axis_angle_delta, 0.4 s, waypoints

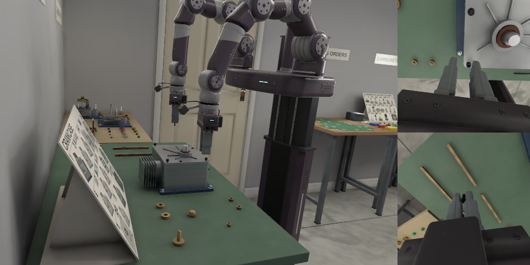R 355 -237 159, -1 0 -100, 62 79 -1, 9. L 461 144 144, -1 0 -100, -39 -92 0, 24. Base. Camera 1048 922 426, -57 -79 -23, -82 56 8

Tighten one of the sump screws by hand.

right position: 3.0 12.1 -0.5; rotation: 0.02 -0.01 1.00 22.2; gripper: 0.0
left position: 10.6 -3.6 0.1; rotation: -0.51 -0.86 0.10 0.4
base: 0.0 0.0 0.0
